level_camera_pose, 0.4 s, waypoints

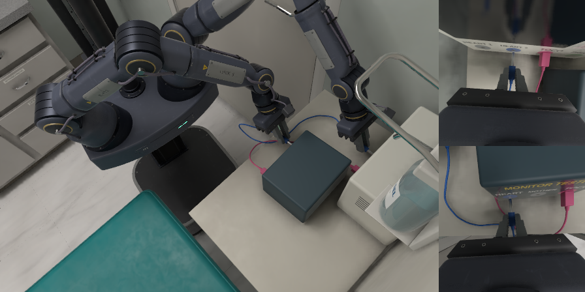R 65 867 487, 29 91 -29, -71 0 -70, 14. L 284 868 442, 28 91 -31, -74 0 -67, 13. Base. Camera 1717, -13 87 47, 99 15 0
R516717372529591471429500430014 L571717361528591469426500433013 B500500500

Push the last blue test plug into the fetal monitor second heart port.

R518717370530591470429500430000 L573717358528591469426500433000 B500500501
